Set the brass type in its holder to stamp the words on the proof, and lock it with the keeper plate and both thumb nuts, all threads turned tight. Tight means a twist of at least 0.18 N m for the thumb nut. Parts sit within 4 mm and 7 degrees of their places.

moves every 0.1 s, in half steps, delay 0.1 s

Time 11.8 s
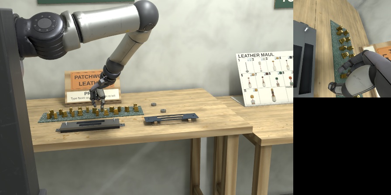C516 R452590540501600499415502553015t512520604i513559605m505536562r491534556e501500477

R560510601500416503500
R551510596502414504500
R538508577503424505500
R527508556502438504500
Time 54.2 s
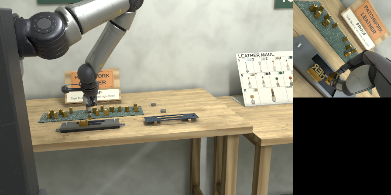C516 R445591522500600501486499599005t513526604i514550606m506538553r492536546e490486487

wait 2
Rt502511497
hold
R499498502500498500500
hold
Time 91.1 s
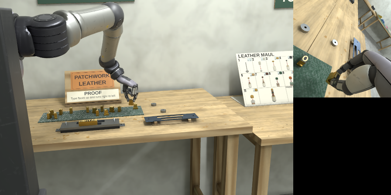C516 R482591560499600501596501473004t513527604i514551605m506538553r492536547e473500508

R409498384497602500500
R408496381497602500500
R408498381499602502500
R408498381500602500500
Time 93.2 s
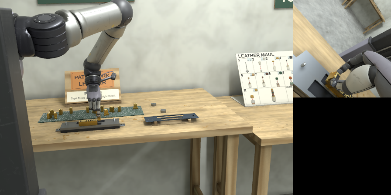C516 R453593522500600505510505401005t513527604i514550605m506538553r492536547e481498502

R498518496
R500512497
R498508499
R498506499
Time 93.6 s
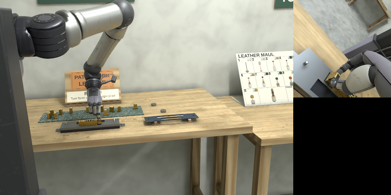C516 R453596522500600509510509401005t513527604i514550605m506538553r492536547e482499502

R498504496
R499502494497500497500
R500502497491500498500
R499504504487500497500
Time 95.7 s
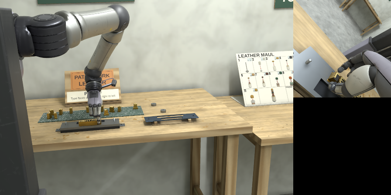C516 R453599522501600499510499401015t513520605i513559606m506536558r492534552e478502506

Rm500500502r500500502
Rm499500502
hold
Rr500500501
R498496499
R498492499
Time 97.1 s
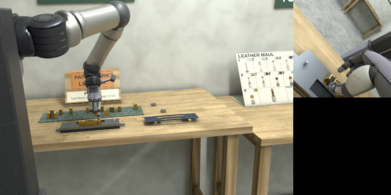C516 R453593523501600499517499401015t513519605i513559606m505536562r492534556e478499505

R494494549500414500500
R494496555500406500500
R494498557500402500500
R494498557500402500500
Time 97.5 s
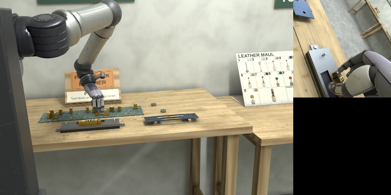C516 R453592531501600500559499419015t513519605i513559606m505536562r492534556e471498509

R493498556500402500500
R493498556500402500500
R493498556500400500500
R494498557500400500500
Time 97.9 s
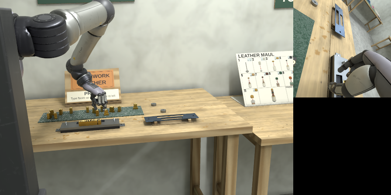C516 R452593541501600500592499462015t513519605i513559606m505536562r492534556e465496512

R494498557500400500500
R492496558502402501500
R493498556500402500500
R492496558500402500500
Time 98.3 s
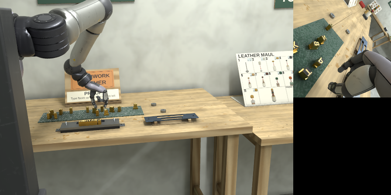C516 R451592550500600500599500516015t513519605i513559606m505536562r492534556e463493512

R493498556500402500500
R493498556500402500500
R493498556500400500500
R493498556500400500500
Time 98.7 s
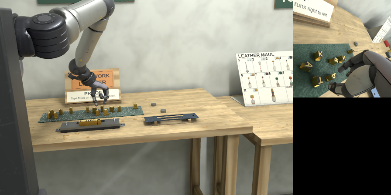C516 R450593560500600500576500565015t513519605i513559606m505536562r492534556e465491510

R494498557500402500500
R496498556500402500500
R495498550500410500500
R496498543500424500500
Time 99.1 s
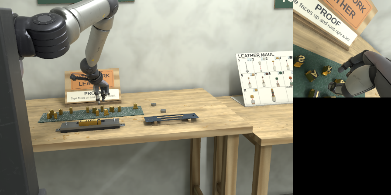C516 R449593569500600499530501595015t513519605i513559606m505536562r492534556e469490508

R496500530500446500500
hold
R498500506502486501500
hold
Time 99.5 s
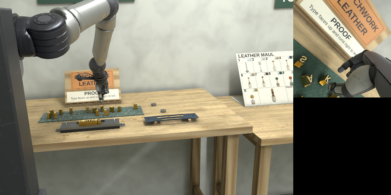C516 R449593574500600499501501600015t513519605i513559606m505536562r492534556e469491508

hold
hold
R498504499501504498500
R498512499501506498500
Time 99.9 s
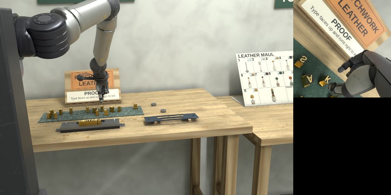C516 R449593574500600500500500600015t513519605i513559606m505536562r492534556e470491508

R498522499
R498528499
R498530499
R500528497
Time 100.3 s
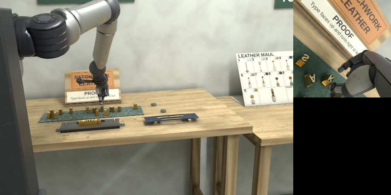C516 R449597574500600500502500600015t513519605i513559606m505536562r492534556e470494509

R498524499500500500500
R498518499
R498512499
hold
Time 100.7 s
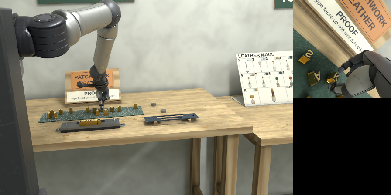C516 R449601574500600500502500600015t513519605i513559606m505536562r492534556e470498509

hold
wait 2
Rt500505500i500494500
hold
Rt500505500i500494500
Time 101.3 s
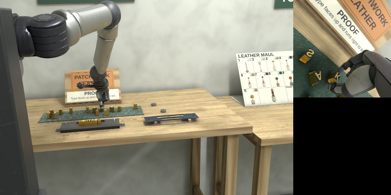C516 R449601574500600500502500600014t513520605i513558606m505536562r492534556e470499510

Rt500505500i501494500
Rt500505500i501494500
Rt500501500i500496500
Rt500504499i500494498r500500499
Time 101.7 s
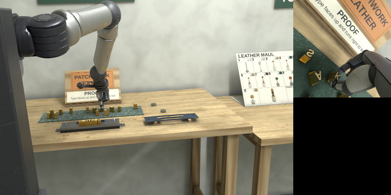C516 R449601574500600500502500600006t513525605i513551606m505536562r492534556e470499510

Rt501509497i502490496m500500498r500500497
Rt501513496i502489495m501500497
hold
Rt501513496i501488496m500500497r500500498
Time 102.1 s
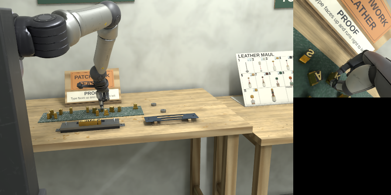C516 R449601574500600500502500600004t513526605i514550605m505536560r492534553e470499510

Rr500500498
Ri502488496m500500497r500500498
hold
Rm500500497r500500498
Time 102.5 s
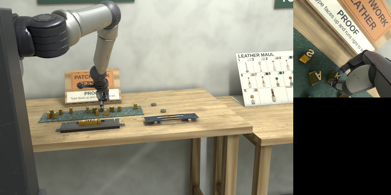C516 R449601574500600500502500600004t513526604i513550605m506536556r492534550e470499510

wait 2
Rm500501498r500501498
R498488499
R498472499
R497456497
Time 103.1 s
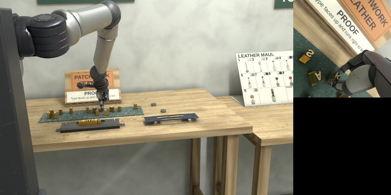C516 R449601574500600500502500600005t513526604i513550605m505537553r492535548e470499509

R497448497r499501499
R496450492500492500500
R496458486500478500500
R492472475500456500500
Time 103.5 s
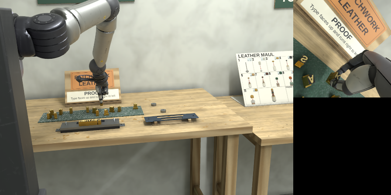C516 R449593574500600500500500600005t513526604i513550605m505537553r491536547e470492508

R488484464500432500500
R483492455500414500500
R482496449500406500500
R482498446498402499500
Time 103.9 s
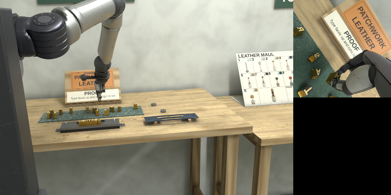C516 R447591569500600500464500593005t513526604i513550605m505537553r491536547e475490504

R482498446498402499500e520510488
R481498448500402500500e511512496
R481498448500402500500e503512503
R481498448500402500500e496512507
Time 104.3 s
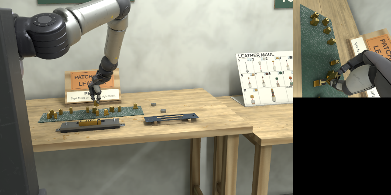C516 R444591561500600500421500561005t513526604i513550605m505537553r491536547e479491501

R482498449500402500500e490512512
R481498448500402500500
R481498448499402502500
R481498448497402500500
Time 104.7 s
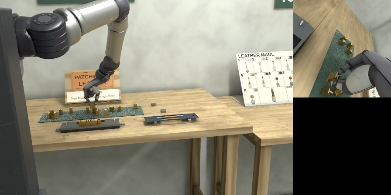C516 R441591553500600501401500511005t513526604i513550605m505537553r491536547e478493503

R481498448498402499500
R481498448500402500500
R481498448500402500500
R481498448500402500500
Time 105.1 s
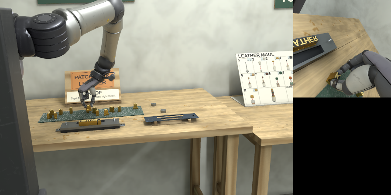C516 R438591544500600501410500457005t513526604i513550605m505537553r491536547e474494507

R481498448498402499500
R481498448498402499500
R481498448498402499500
R481498448500402500500
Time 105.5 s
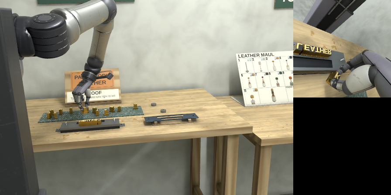C516 R436591536500600500445500416005t513526604i513550605m505537553r491536547e467494510

R481498448500402500500
R482500452500410500500
R486502460500426500500e451480509
R490502471500448500500e464486506
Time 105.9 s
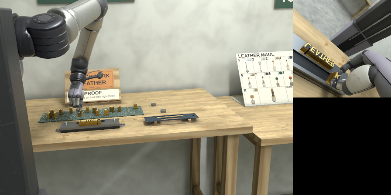C516 R433591528499600500495500400005t513526604i513550605m505537553r491536547e459491513

R495502483498470499500
R496500492
hold
hold
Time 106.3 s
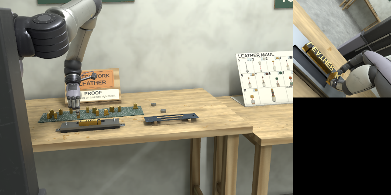C516 R432591526500600500513500401005t513526604i513550605m505537553r491536547e454490513

R496508502493502496500
R495516503487502494500
R495524503482502493500
R495526503484500495500
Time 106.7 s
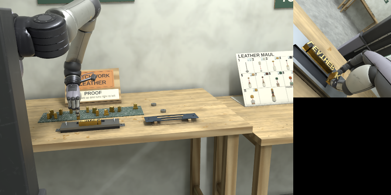C516 R432593526502600495513495401005t513526604i513550605m505537553r491536547e453492514

R497522500
R500514500496500499500
R498510499
R498506499
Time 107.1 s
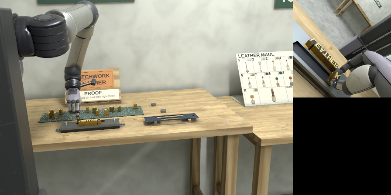C516 R432596526503599489512489401005t513526604i513550605m505537553r491536547e450498516

R497504500
R497504503
R499504502506500502500
R498504496512500502500
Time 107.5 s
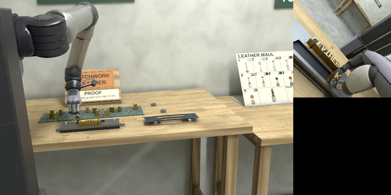C516 R432597527503599489512489401005t513526604i513550605m505537553r491536547e450499517

R498504493517500501500
R496504492517500501500
R495504493
R494502495507500501500
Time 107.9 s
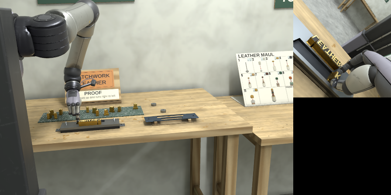C516 R432598526502600497512497401004t513527604i513550606m505537553r491536547e451497516

R495502496
hold
hold
hold
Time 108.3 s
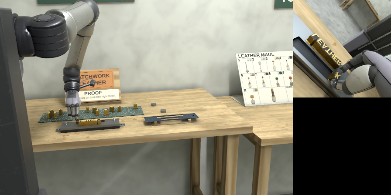C516 R431599526502600500512499401004t513527604i513550606m505537553r491536547e451496516

hold
Rt500495500i500499500
Rt500494500i500500501
Rt500494500i500499500
Rt499493500i500499500
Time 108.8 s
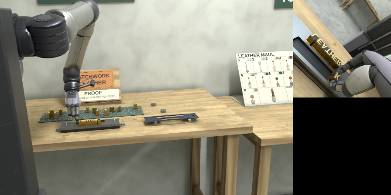C516 R431599526502600499512499401009t513522604i513551606m505537553r491536547e451496516

R498498499t499496500i500499499
Rt499499500
Rt500501500
hold
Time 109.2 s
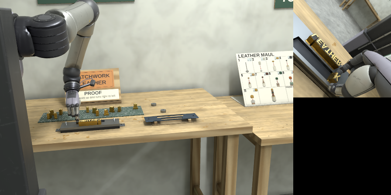C516 R431599526502600499512499401013t512518604i513550606m505537553r491536547e451496516

hold
R498496499
R497492497
R497482497
R498474496
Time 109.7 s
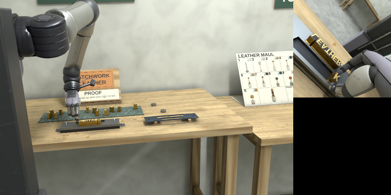C516 R431599526502600499512499401012t512519604i513550605m505537553r491536547e451495516

R500474497
R498476499500502500500
R495478506500514500500
R493480515500532500500
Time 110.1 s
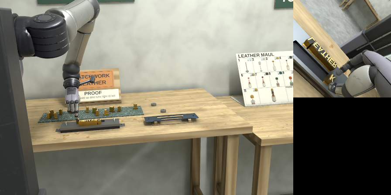C516 R431595526502600500512499401012t512519604i513550605m505537553r491536547e452492515

R488484527500554500500
R484490536500574500500
R481496542502586501500
R480498546502592501500
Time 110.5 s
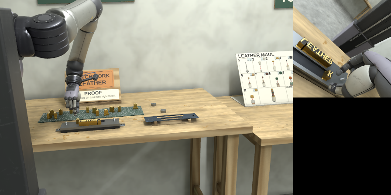C516 R430592529502600499488499401012t512519604i513550605m505537553r491536547e455493514

R480498546502594501500
R480498546500596500500
R482498544500596500500
R482498544502594501500
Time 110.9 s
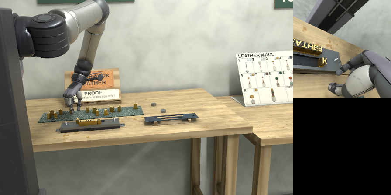C516 R427592537501600499440500420012t512519604i513550605m505537553r491536547e461495513

R480498546502594501500
R480498546502594501500
R480498546502594501500
R482498544500594500500
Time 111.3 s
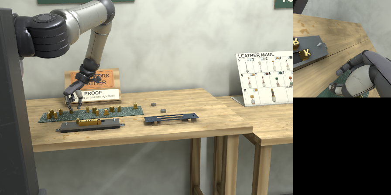C516 R424592544500600499408500461012t512519604i513550605m505537553r491536547e466495511

R482498544500594500500
R482498544501594498500
R482498544503594500500
R482498544503594500500
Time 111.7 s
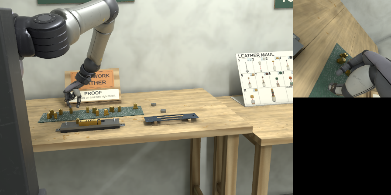C516 R421592552500600499401500513012t512519604i513550605m505537553r491536547e469494509

R480498546503594500500
R480498546501594498500
R480498546501594498500
R482498544501594498500e460498517
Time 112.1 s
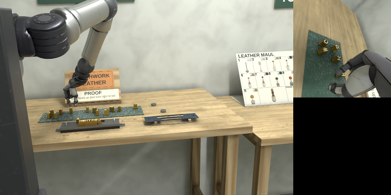C516 R418592559500600500421500561012t512519604i513550605m505537553r491536547e467492509

R482498544501594498500
R481500542501592498500
R484500536501580498500
R487502528501564498500
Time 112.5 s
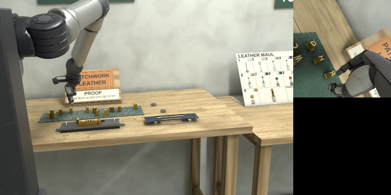C516 R415592567500600500462500592012t512519604i513550605m505537553r491536547e459491512

R492502516500540500500
hold
hold
hold
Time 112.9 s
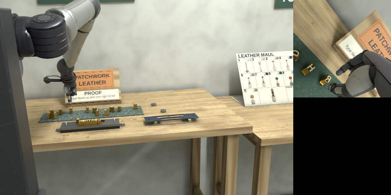C516 R413593571500600499489501599012t512519604i513550605m505537553r491536547e453492515

hold
R497504500t501501500i500508500m500499507r501498506
R499512502i500509500
R499522502
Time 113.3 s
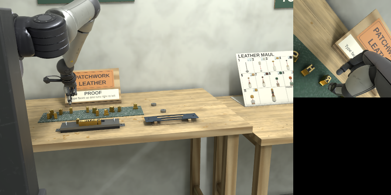C516 R413593571500600500490500599013t512519604i513554605m506536557r492534550e452492515

R499528502r500500504
R497530500m500500502
R497528497m500500503
R498524499m500500502r500500501
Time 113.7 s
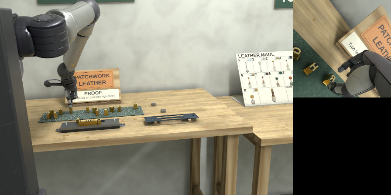C516 R413598571500600499490501599015t513520604i513559605m505536561r492534555e452496516

R498518499501500498500
R498510499
hold
hold
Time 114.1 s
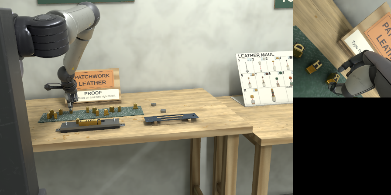C516 R413601571501600500490500599015t513520604i513559605m505536562r492534555e451499516

hold
Rt500504500i499496500
Rt500505500i500495500
Ri500495500
Rt500504500i500494500
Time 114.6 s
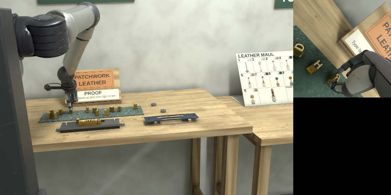C516 R413601571501600500490500599010t513523604i513555606m505536562r492534555e451499516

Rt500504500i500495500
Rt500504500i501494500
Rt500501499i501497499
Rt500505498i501493497m500500499r500500499
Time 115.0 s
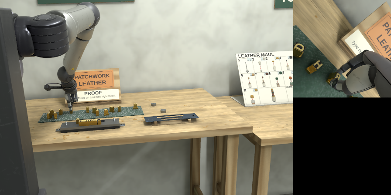C516 R413601571501600500490500599006t513526605i513551606m505536562r492534555e451499516

Rt501510497i502489496m500500497r500500497
Rt501512497
Rm500500497
Rm500500497r500500498
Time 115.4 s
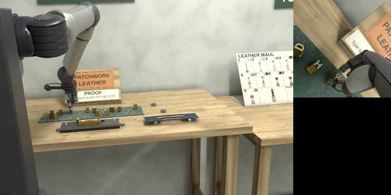C516 R413601571501600500490500599004t513526604i514550605m506536559r492534553e451499516

Ri501489496r500500498
Rm500500497r500500498
hold
Rm500500498r500500498
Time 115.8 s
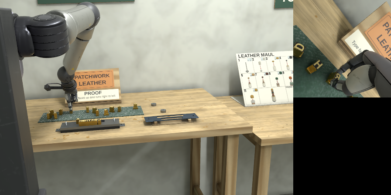C516 R413601571501600500490500599004t513526604i513550605m506537556r492534550e451499516

hold
Rt502511497m500501498r500501498
R500496497
R500482497
R498466499i501490497r500501499e511478493
